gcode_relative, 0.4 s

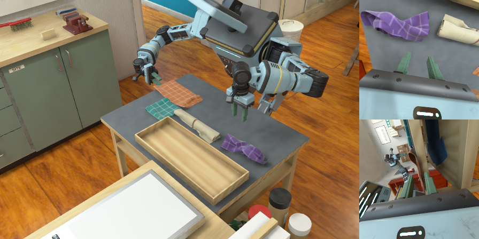R 453 -254 854, 6 100 -7, -1 -7 -100, 28. L 495 363 976, -1 1 -100, -1 -100 -1, 43. Base. Camera 1408 1125 1890, -48 -62 -62, -76 65 -6

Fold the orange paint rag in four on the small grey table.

T1 G91 G1 X-0.5 Y18.7 Z0.1 A0.5 B-0.1 C0.3 S24.0
